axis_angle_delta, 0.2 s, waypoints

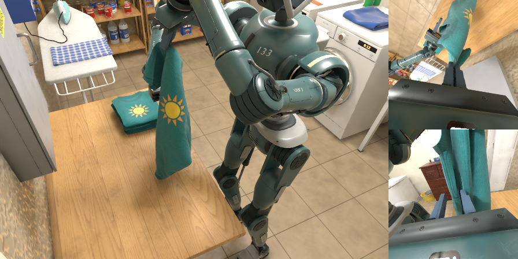R 353 -66 297, -8 99 -13, 100 9 1, 34. L 399 -6 564, 20 -38 -90, 87 49 -1, 3. Base. Camera 641 690 928, -31 -67 -68, -91 42 0

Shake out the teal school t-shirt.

right position: -0.1 1.2 -0.1; rotation: 0.50 0.85 -0.17 0.4; gripper: 3.3
left position: 0.0 0.0 0.0; gripper: 0.5
base: 0.0 0.0 0.0
